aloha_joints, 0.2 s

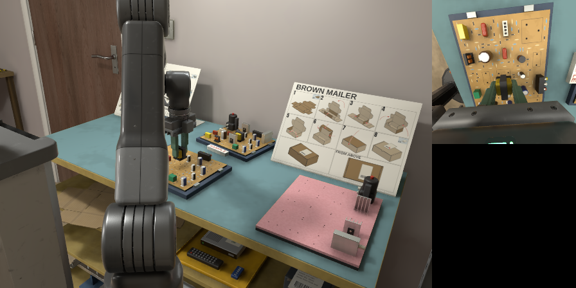R joints -38 41 78 0 61 -47, 522 282 82, 0 0 -100, 100 -8 0, 32. Torso joints 391. Base. Camera -286 -362 568, 77 49 -41, 54 -84 3
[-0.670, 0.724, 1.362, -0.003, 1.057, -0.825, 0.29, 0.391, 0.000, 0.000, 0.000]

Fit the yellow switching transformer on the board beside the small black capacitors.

[-0.670, 0.747, 1.377, -0.003, 1.017, -0.824, 0.23, 0.391, 0.000, 0.000, 0.000]
